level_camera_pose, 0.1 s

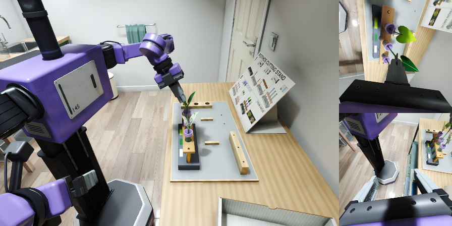R -235 343 236, -8 66 75, 95 -17 25, 94. L 25 361 608, 44 88 -16, 89 -45 -3, 2. Base. Camera 1449, -3 57 82, 100 6 0
R441586309492566575595483525094 L506590402544588484589455497002 B500500500

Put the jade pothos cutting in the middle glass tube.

L506598402545588483589454497004
